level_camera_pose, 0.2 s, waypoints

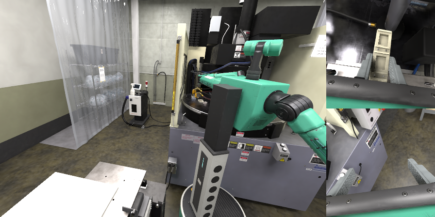R 1142 416 734, 64 69 34, 39 8 -92, 110. L 818 290 1540, 13 77 63, 98 1 -21, 34. Base. Camera 1544, 2 35 94, 100 -5 0
R785604433564569534539508408110 L705572635513577563598501479034 B500500500

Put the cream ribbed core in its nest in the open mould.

L711572625514577562597501477024
